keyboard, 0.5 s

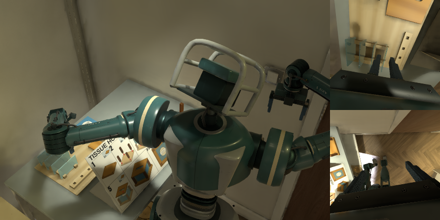R 440 984 1001, 0 100 0, 92 0 -39, 110. L -462 1226 1041, 0 100 0, 82 0 -57, 24. Base. Camera 2117, -2 69 72, 100 3 0

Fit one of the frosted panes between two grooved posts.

L> a15 f22 s26
